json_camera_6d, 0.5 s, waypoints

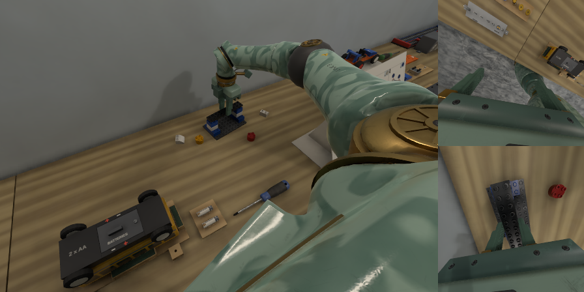R 24 -142 793, 0 64 76, 61 60 -51, 31. L -488 203 58, 0 64 77, 71 -54 45, 110. Base. Head -45 50. Camera 601, 0 -64 -77
{"right": {"position": [0.024, -0.142, 0.793], "rotation": [0.789, -0.469, 0.396, 0.614, 0.604, -0.508], "gripper": 0.031}, "left": {"position": [-0.488, 0.203, 0.058], "rotation": [-0.707, -0.542, 0.453, 0.707, -0.544, 0.452], "gripper": 0.110}, "base": [0.000, 0.000, 0.000], "head": [-0.786, 0.873]}

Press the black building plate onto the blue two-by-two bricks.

{"right": {"position": [0.024, -0.139, 0.793], "rotation": [0.789, -0.469, 0.396, 0.614, 0.604, -0.508], "gripper": 0.000}, "left": {"position": [-0.488, 0.204, 0.056], "rotation": [-0.707, -0.544, 0.452, 0.707, -0.544, 0.452], "gripper": 0.110}, "base": [0.000, 0.000, 0.000], "head": [-0.786, 0.873]}
